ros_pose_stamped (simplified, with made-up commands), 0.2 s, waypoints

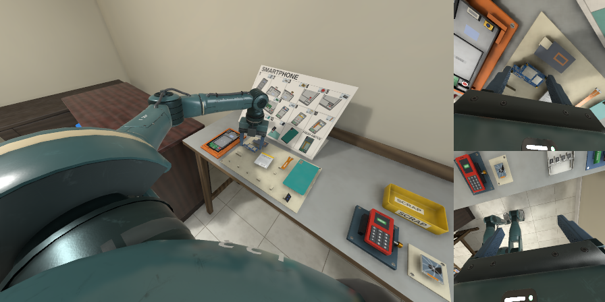R 330 -340 259, 0 0 -100, 0 -100 0, 110. L 543 319 23, 0 0 -100, 42 -91 0, 73. Base. Camera 91 56 459, 54 49 -68, 67 -74 0
right_pose: {position: {x: 0.3304, y: -0.3402, z: 0.2587}, orientation: {x: 1.000, y: 0.000, z: 0.000, w: 0.000}}
right_gripper: {position: 0.1100}
left_pose: {position: {x: 0.5425, y: 0.3189, z: 0.0228}, orientation: {x: 0.977, y: 0.215, z: 0.002, w: 0.002}}
left_gripper: {position: 0.0731}
base: {forward: 0.0000, left: 0.0000, turn_left: 0.000}

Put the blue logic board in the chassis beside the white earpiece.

left_pose: {position: {x: 0.5424, y: 0.3189, z: 0.0255}, orientation: {x: 0.977, y: 0.215, z: 0.002, w: 0.001}}
left_gripper: {position: 0.0710}
base: {forward: -0.0001, left: -0.0001, turn_left: 0.000}
